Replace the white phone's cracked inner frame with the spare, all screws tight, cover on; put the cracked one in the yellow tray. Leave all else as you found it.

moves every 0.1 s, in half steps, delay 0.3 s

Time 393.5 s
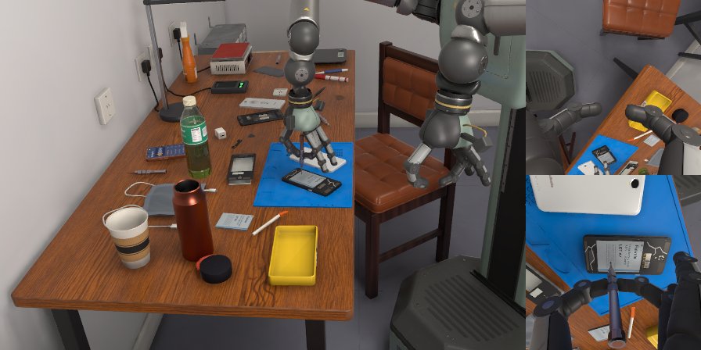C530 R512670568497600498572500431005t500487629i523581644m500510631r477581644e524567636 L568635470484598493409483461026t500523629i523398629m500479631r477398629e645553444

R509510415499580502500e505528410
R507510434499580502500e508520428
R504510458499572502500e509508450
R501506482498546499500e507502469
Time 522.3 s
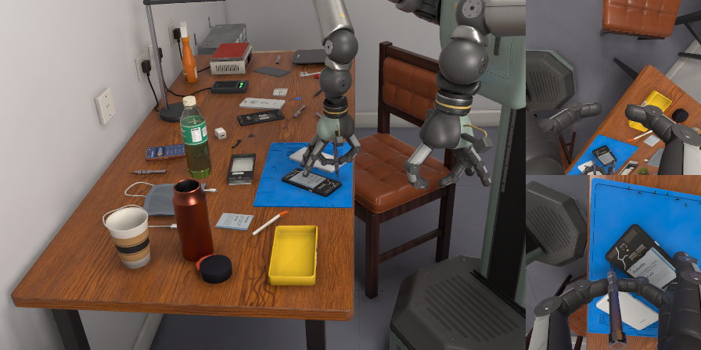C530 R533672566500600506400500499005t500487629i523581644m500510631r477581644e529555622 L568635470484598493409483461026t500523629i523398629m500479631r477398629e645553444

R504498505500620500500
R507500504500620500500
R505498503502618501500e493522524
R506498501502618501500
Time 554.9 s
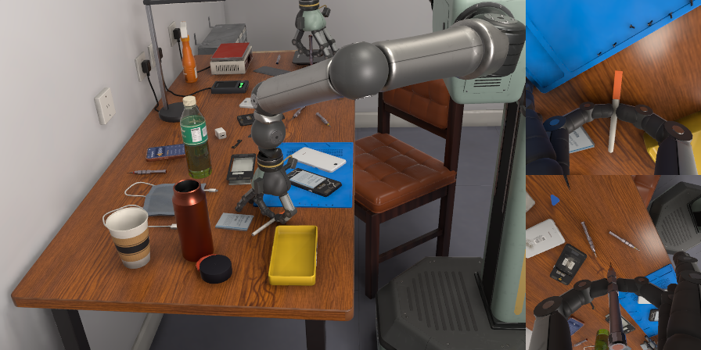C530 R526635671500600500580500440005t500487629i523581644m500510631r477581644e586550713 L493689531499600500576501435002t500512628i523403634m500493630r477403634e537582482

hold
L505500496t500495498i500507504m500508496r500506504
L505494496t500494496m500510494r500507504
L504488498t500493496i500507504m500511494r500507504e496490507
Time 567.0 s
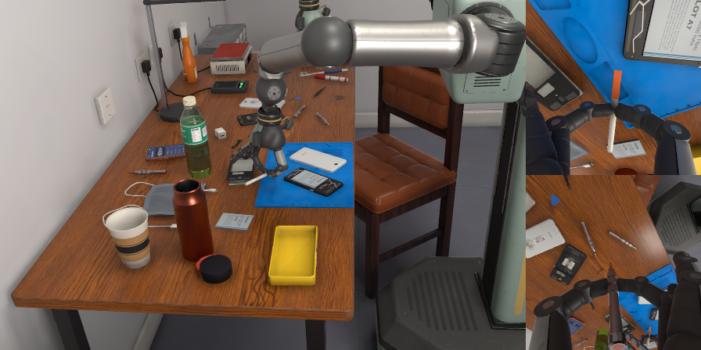C530 R526635671500600500580500440005t500487629i523581644m500510631r477581644e586550713 L489679568489599496574505433001t500511629i523399630m500492631r477397628e526577511

L505474499503530488500
L505478499502542492500
L506486501500554496500
L506488501498560499500e503478511
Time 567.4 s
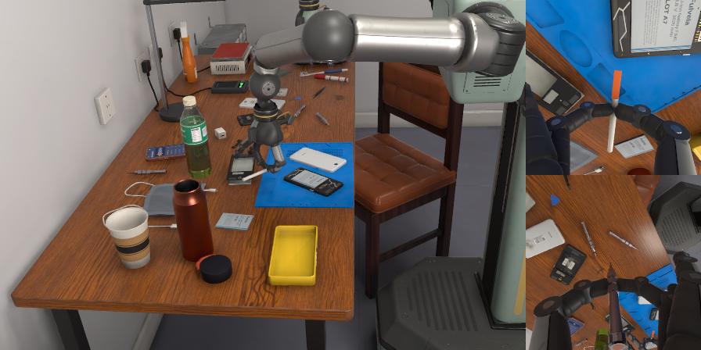C530 R526635671500600500580500440005t500487629i523581644m500510631r477581644e586549713 L490674568498600499559501420001t500511629i523399630m500492631r477397628e527573510

L505488503500562500500e503476514
L508486502500562500500
L508488502500562500500
L506488501500562500500
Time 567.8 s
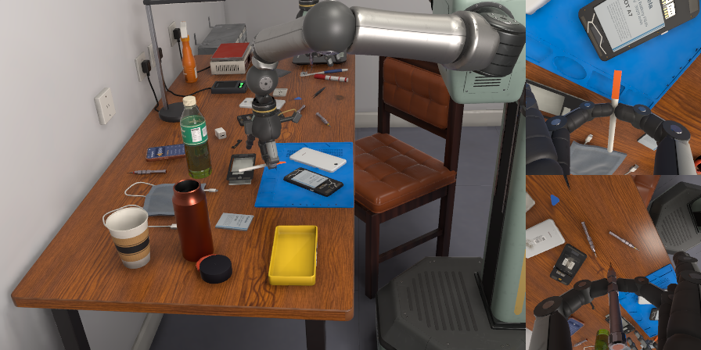C530 R526635671500600500580500440005t500487629i523581644m500510631r477581644e586550713 L491671569500600500514500401001t500511629i523399630m500492631r477397628e528568511

L505488503498562499500
L505488503498562499500e503478514
L506488501500562500500e505476512
L506488501500562500500e506478510
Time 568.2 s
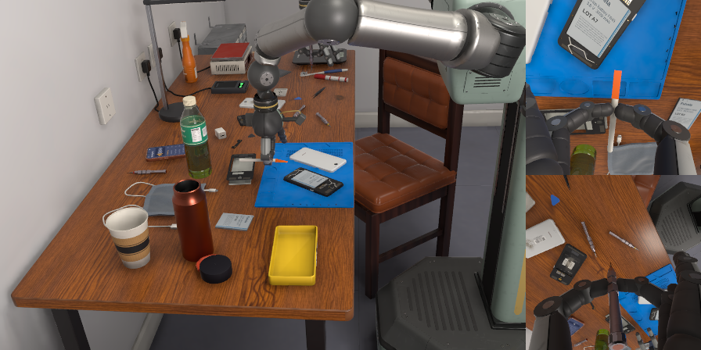C530 R526635671500600500580500440005t500487629i523581644m500510631r477581644e586550713 L492669569500600500473500404001t500511629i523399630m500492631r477397628e529565513

L506488501499562502500e506480510
L506486501500562500500e506482510
L506488501500558500500e500500500
L504492500500536500500e498510496
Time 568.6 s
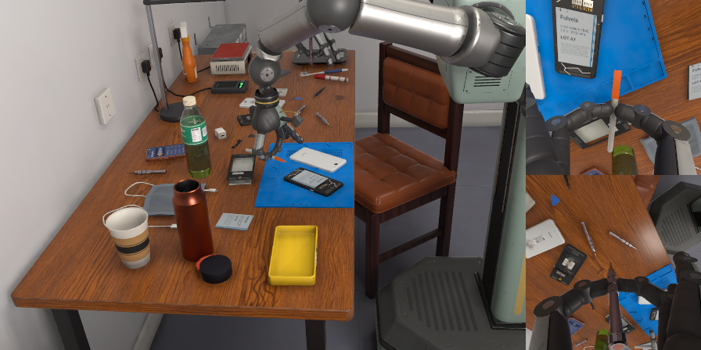C530 R526635671500600500580500440005t500487629i523581644m500510631r477581644e586550713 L493667570499600500432499427001t500511629i523399630m500492631r477397628e530559515

L502498497500512500500
L501498498
hold
hold
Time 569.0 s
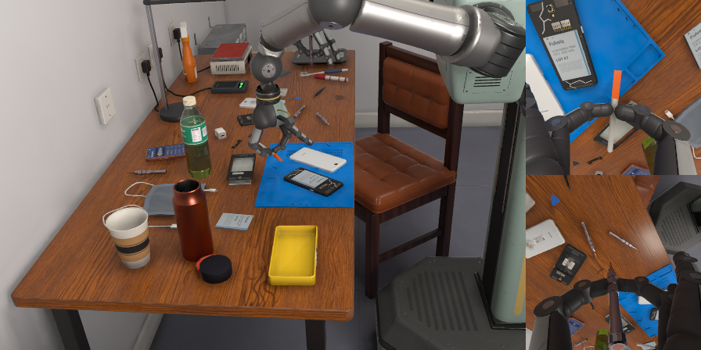C530 R526635671500600500580500440005t500487629i523581644m500510631r477581644e586550713 L493665570500600500414500449001t500511629i523398630m500492631r477397628e530559514

B501501494
Rt500522482m500467470 B504503484
B508504472
B511506462
B513507452
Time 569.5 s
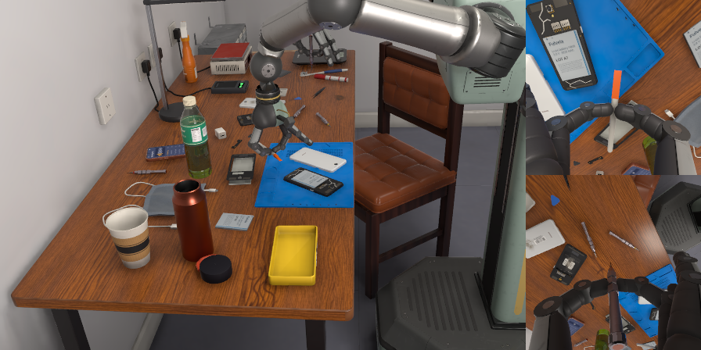C530 R528635673500600500579500439005t500487629i523581644m500510631r477581644e588550714 L492665573499600500413499450001t500511629i523398630m500492631r477397628e528559516

B515509443
B517510436
B519510430
B521510425
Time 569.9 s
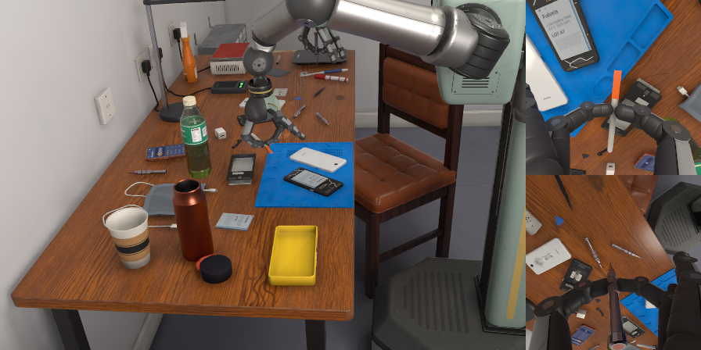C530 R535635685500600500570500428005t500487629i523581644m500510631r477581644e600550717 L486665590500600500407500463001t500511629i523398630m500492631r477397628e514559529

B521511422
B521512421
B521511424
B521511425
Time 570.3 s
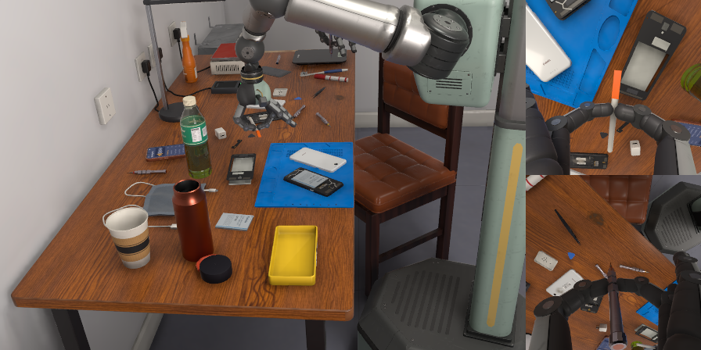C530 R550635701500600500552500414005t500487629i523581644m500510631r477581644e621550718 L481665620500600500401500484001t500511629i523398630m500492631r477397628e495559554

B519510430
B517509435
B515508443
B513508452
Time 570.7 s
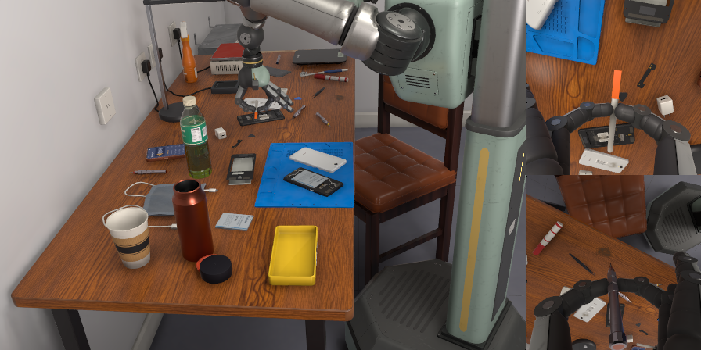C530 R566635713500600500534500406005t500487629i523581644m500510631r477581644e642550714 L483665647500600500400500504001t500511629i523398630m500492631r477397628e482559583

B511506461
B508505470
B504503482
hold
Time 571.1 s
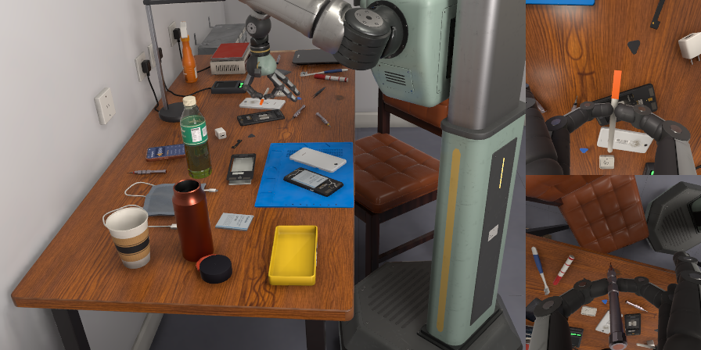C530 R583635720500600500517500401005t500487629i523581644m500510631r477581644e655550709 L489665670500600500402500522001t500511629i523398630m500492631r477397628e477559604

hold
hold
hold
hold
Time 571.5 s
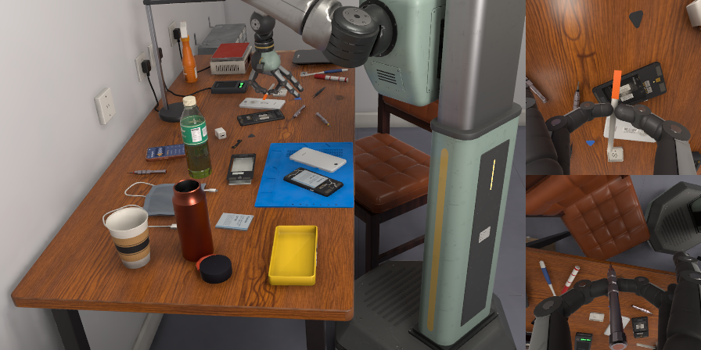C530 R586635721500600500513500401005t500487629i523581644m500510631r477581644e657550707 L491665674499600500403500525001t500511629i523398630m500492631r477397628e476559608

L467494492500526500500
L434488486499554497500e484504479
L420486483498564496500e478516475
L418490482498564496500e481518482
